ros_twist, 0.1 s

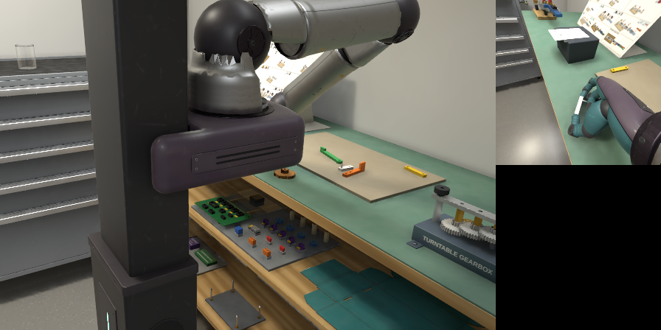R 373 414 859, -35 33 -88, 69 72 0, 23, tips 16 21 106, 17 73 107, 6 44 63, -10 41 57, -21 40 52. Base. Camera -321 -604 1301, 53 77 -36, 83 -56 4

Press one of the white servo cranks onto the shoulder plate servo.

twist: {linear: {x: 0.065, y: -0.012, z: 0.032}, angular: {x: -0.33, y: -0.38, z: 0.38}}
gripper: {position: 0.008}
thumb: {thumb_x: 0.000, thumb_y: 0.000, thumb_z: 0.000}
index: {index_x: 0.000, index_y: 0.000, index_z: 0.000}
middle: {middle_x: 0.000, middle_y: 0.000, middle_z: 0.000}
ring: {ring_x: 0.000, ring_y: 0.000, ring_z: 0.000}
little: {little_x: 0.000, little_y: 0.000, little_z: 0.000}
cmd_vel: {linear: {x: 0.000, y: 0.000}, angular: {z: 0.00}}
